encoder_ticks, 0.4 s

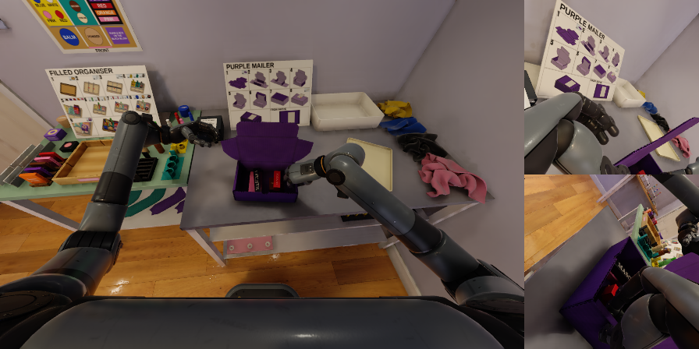R joints 11 47 -27 127 61 -66 -48, 486 -121 62, 33 -1 -94, 2 100 0, 3, tips 17 36 123, 24 55 124, 6 56 124, -13 56 120. L joints 24 34 1 85 102 -78 18, 596 178 177, -36 -89 -27, -93 36 7, 37, tips 17 -20 123, 26 -74 124, 6 -74 124, -15 -74 121. Torso joints 604. Base. Head 0 53. Camera 125 0 591, 61 0 -80, 0 -100 0
2176,2584,1744,3487,2745,1297,1506,3,17,36,123,24,55,124,6,56,124,-13,56,120,2324,2432,2064,3015,3213,1165,2255,37,17,-20,123,26,-74,124,6,-74,124,-15,-74,121,604,0,0,2048,2048,2647

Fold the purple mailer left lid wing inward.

2175,2583,1744,3487,2743,1298,1508,0,25,73,103,23,36,115,6,44,118,-13,50,117,2295,2388,2024,3105,3163,1239,2263,37,17,-20,123,26,-73,125,6,-74,125,-15,-74,121,604,0,0,2048,2048,2647
